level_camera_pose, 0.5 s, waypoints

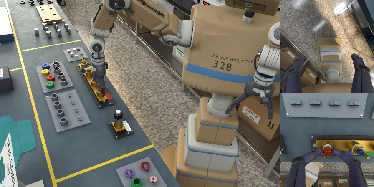R -162 763 984, 0 100 1, -42 -1 91, 29, tips 0 -23 146, 0 23 146. L 420 635 693, 0 100 0, -99 0 15, 126, tips 0 75 146, 0 -74 147. Base. Camera 828, 2 63 78, 100 -4 0
R459691496500600501458499591029t500500500i500500500 L605659423500600500401500515126t500500500i500500500 B500500500

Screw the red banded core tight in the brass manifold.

R459691496500600500408500539029
